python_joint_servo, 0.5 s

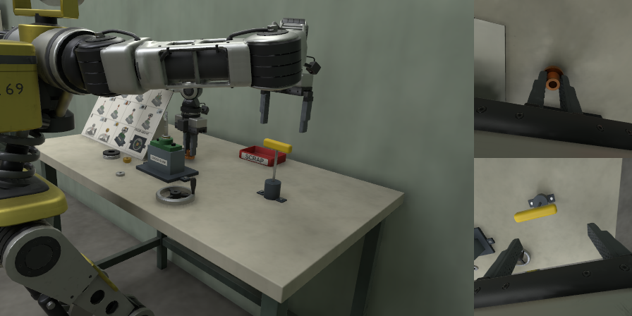R joints 103 66 -91 98 -83 101 -148, 435 -350 214, -1 0 -100, 1 -100 0, 104. L joints 87 16 -105 75 92 -74 59, 502 61 31, 0 0 -100, 0 -100 0, 21. Torso joints 363. Base. Camera -297 -838 388, 72 62 -30, 66 -74 6
right.servo_j([1.803, 1.148, -1.588, 1.707, -1.447, 1.756, -2.577])
right.gripper.move(0.104)
left.servo_j([1.520, 0.287, -1.827, 1.306, 1.597, -1.296, 1.024])
left.gripper.move(0.021)
torso.move(0.363)
base.move(0.000, 0.000, 0.000)

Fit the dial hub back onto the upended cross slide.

right.servo_j([1.802, 1.149, -1.588, 1.709, -1.448, 1.754, -2.576])
left.servo_j([1.715, 0.345, -1.759, 1.564, 1.711, -1.431, 1.201])
left.gripper.move(0.000)
torso.move(0.364)
